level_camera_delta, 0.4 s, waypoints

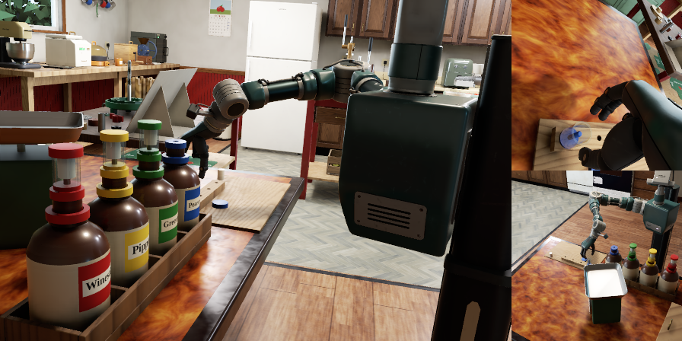R -138 320 1169, 0 100 -1, -76 1 65, 47, tips 15 16 124, 23 78 125, 6 77 126, -10 40 66, -22 39 59. Base. Camera 1202, 2 25 97, 100 -7 0

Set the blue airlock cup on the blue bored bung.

R499533501501500500494t500504500i500497500m500497499r500500499l500500500 B500500500
